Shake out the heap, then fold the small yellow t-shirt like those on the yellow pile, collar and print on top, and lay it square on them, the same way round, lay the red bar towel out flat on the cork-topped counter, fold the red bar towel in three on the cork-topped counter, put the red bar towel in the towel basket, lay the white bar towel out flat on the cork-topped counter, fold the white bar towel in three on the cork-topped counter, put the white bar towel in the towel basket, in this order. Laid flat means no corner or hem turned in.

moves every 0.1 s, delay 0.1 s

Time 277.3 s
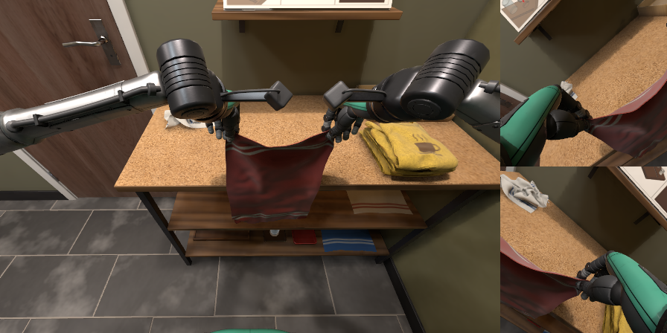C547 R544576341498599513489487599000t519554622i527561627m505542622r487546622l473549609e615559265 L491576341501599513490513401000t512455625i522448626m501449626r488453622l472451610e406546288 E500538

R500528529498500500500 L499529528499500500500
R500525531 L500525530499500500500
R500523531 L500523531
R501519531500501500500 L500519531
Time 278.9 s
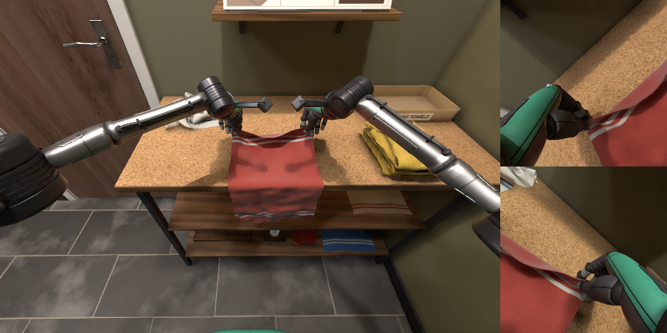C547 R544600379499599510490490599000t518554622i527561627m505542622r487546622l473549609e596567281 L491600379501599511489511401000t512454625i522448626m501449626r488453622l472451610e422554295 E500538

hold
hold
L500499500
hold
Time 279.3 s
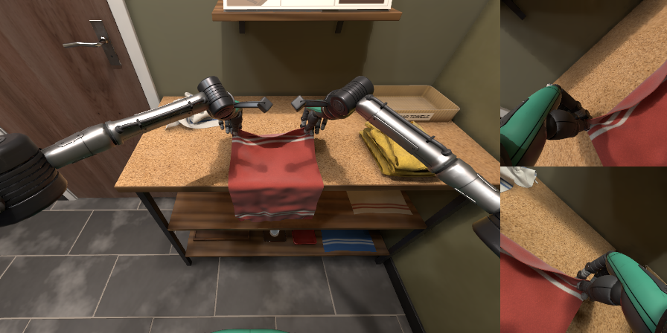C547 R544600379499599510490490599000t518554622i527561627m505542622r487546622l473549609e596567281 L491600379501599511490511401000t512454625i522448626m501449626r488453622l472451610e422554295 E500538

hold
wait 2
B504500500
B510500500
B517500500
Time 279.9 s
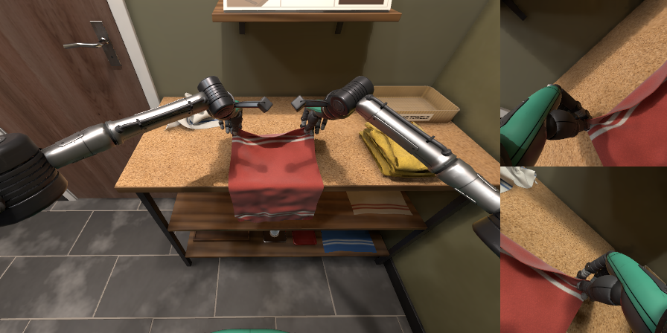C547 R544600380499599511490489599000t518554622i527561627m505542622r487546622l473549609e596567282 L491600380501599511490511401000t512454625i522448626m501449626r488453622l472451610e422554296 E500538

B522500500
B527500500
B530500500
B533500499
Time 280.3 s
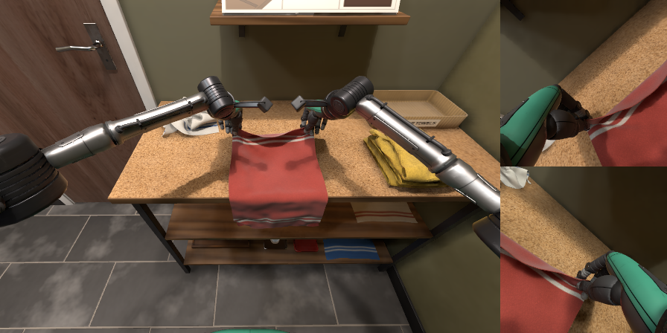C547 R544600380499599510490489599000t518554622i527561627m505542622r487546622l473549609e596567279 L491600380501599511490511401000t512454625i522448626m501449626r488453622l472451610e422554293 E500538

B534500499
B535500500
B534500500
B532500500
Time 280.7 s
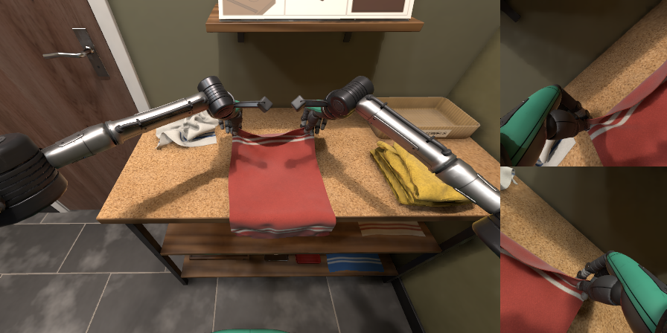C547 R544600379499599510490490599000t518554622i527561627m505542622r487546622l473549609e596567280 L491600379501599511490511401000t512454625i522448626m501449626r488453622l472451610e422554294 E500538

B528500500
B524500500
B519500499
B514500500
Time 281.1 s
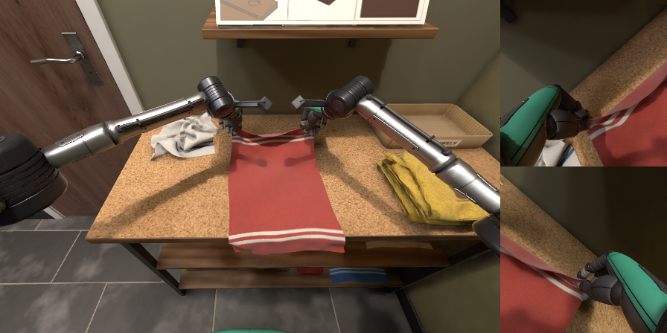C547 R544601379499599510490490599000t518554622i527561627m505542622r487546622l473549609e596567280 L491600379501599510490511401000t512454625i522448626m501449626r488453622l472451610e422554294 E500538

B508500500
hold
hold
hold
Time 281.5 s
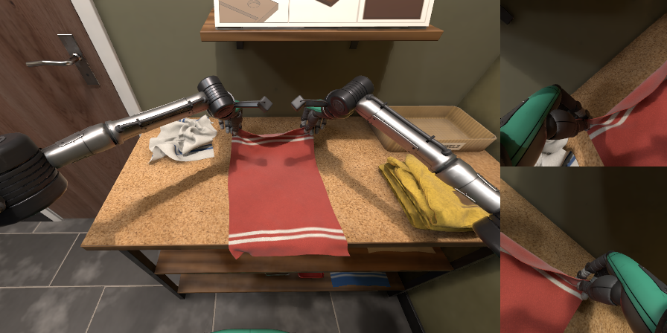C547 R544600379499599510490490599000t518554622i527561627m505542622r487546622l473549609e596567281 L491600380501599511490511401000t512454625i522448626m501449626r488453622l472451610e422554295 E500538

hold
hold
hold
hold
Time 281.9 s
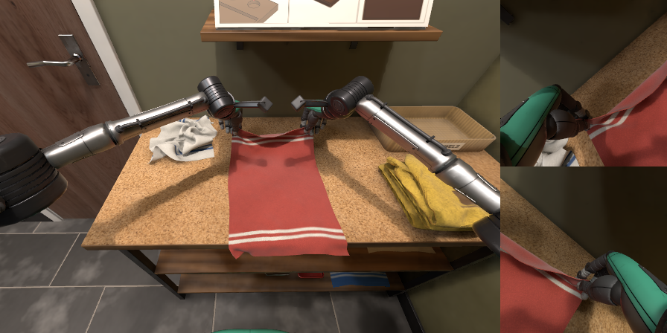C547 R544600379499599510490490599000t518554622i527561627m505542622r487546622l473549609e596567280 L491600379501599511490511401000t512454625i522448626m501449626r488453622l472451610e422554294 E500538

hold
R500501502 L500501503
R501503506 L499504506
R501506509499500500500 L499506509499499500500
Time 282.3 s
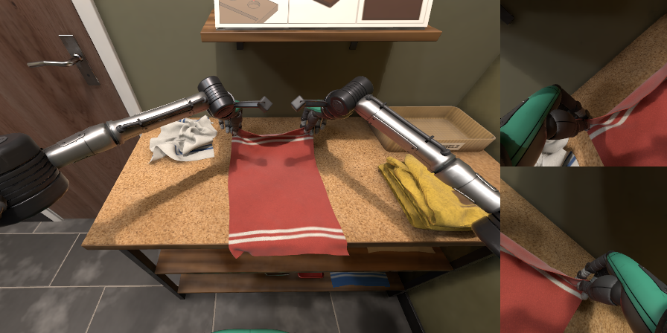C547 R544601381499599510490490599000t518554622i527561627m505542622r487546622l473549609e595567281 L491601381501599511490511401000t512454625i522448626m501449626r488453622l472451610e423554295 E500538

R501507510 L499506512
R501507511499501500500 L499507513499499500500
R502507511499501499500 L498508512499499501500
R502508511499501499500 L498507512499499501500
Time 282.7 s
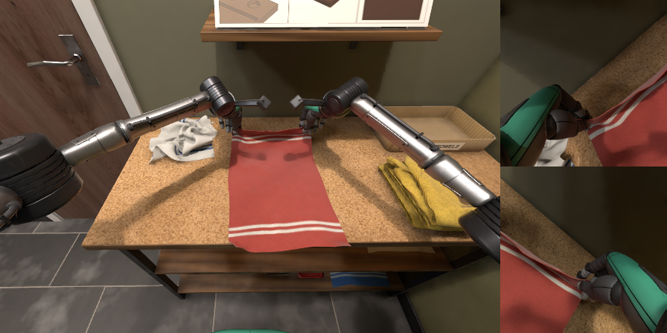C547 R544604385499600508490491599000t518554622i527561627m505542622r487546622l473549609e592567283 L490604385501600509491509401000t512454625i522448626m501449626r488453622l472451610e426554296 E500538

R502508511499501500500 L498507512499499500500
R502508510498501500500t501526485 L497507512499499500500
R502508510 L497508512498499500500
R502508511499501500500 L497509512
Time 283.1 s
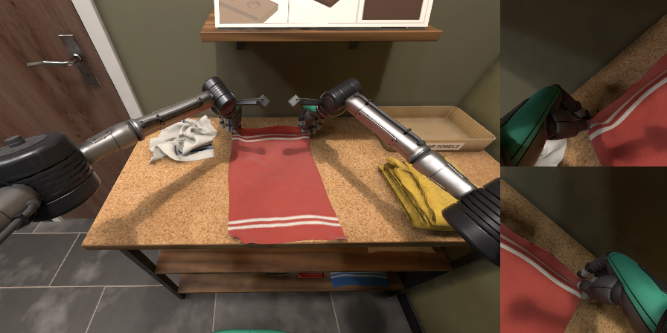C547 R545608390499600506491494599000t518555622i527561627m505542622r487546622l473549609e586567287 L490608391501600505492505400000t512454625i522448626m501449626r488453622l472451610e434555297 E500538

R503508510498501500500 L497508512499499501500
R503507508 L496507509499499501500
R502505505499501499500 L496504507
R502502502
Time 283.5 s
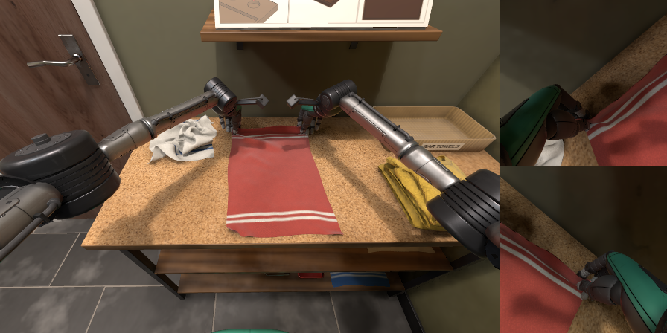C547 R545611394499600503492497600000t518555622i527561627m505542622r487546622l473549609e581566290 L490611395501600504493504400000t512454625i522448626m501449626r488453622l472451610e440555298 E500538

hold
hold
hold
R500499501502501500500t500521488i493477491m500500499r500503500l499502500 L500500501501499500500t506470485i497520491m504509495r499498500l500498500
R498498503504501500500t498500498i494489495m499512502r500510501l498510501 L502499501503499500500t504490495i498505497m503499498r499488501l499491501
